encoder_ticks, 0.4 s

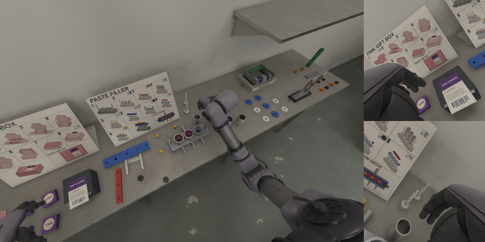R joints 14 20 116 10 -93 17, 511 -375 173, -1 -1 -100, 98 -21 -1, 50, tips 15 14 125, 23 79 125, 5 80 126, -11 40 66, -27 38 59. L joints 2 39 134 31 -92 26, 443 358 216, 0 0 -100, -100 0 0, 96, tips 15 12 123, 26 -105 124, 5 -106 125, -16 -106 122, -40 -102 103. Torso joints 527. Base. Head -34 58. Camera 217 -39 776, 44 -30 -85, -56 -83 0
2202,2273,3363,2166,990,2245,50,15,14,125,23,79,125,5,80,126,-11,40,66,-27,38,59,2073,2496,3577,2406,1001,2349,96,15,12,123,26,-105,124,5,-106,125,-16,-106,122,-40,-102,103,527,0,0,2048,1662,2707

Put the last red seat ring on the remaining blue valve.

2182,2473,3207,2313,1163,2328,50,15,14,125,23,79,125,5,80,126,-11,40,65,-27,38,60,2073,2496,3577,2406,1000,2348,96,15,12,123,26,-105,124,5,-106,125,-16,-106,122,-40,-102,103,527,0,0,2048,1662,2707
